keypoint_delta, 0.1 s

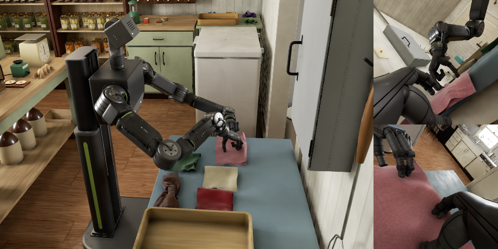R 182 902 1436, 0 100 0, 96 0 30, 49, tips 13 8 104, 20 70 106, 6 70 105, -8 34 55, -18 33 49. L 194 918 1569, 4 62 -79, -3 79 61, 46, tips 13 -10 105, 20 -69 106, 5 -69 105, -8 -34 56, -18 -33 50. Base. Camera 1675, -1 47 88, 100 3 0

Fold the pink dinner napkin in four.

R500501500496499499504499502t500500500i500500500m501500501r500500500l500500499 L499499496501497498501504503t500497500i500501500m500501500r500500499l500500500 B500500500
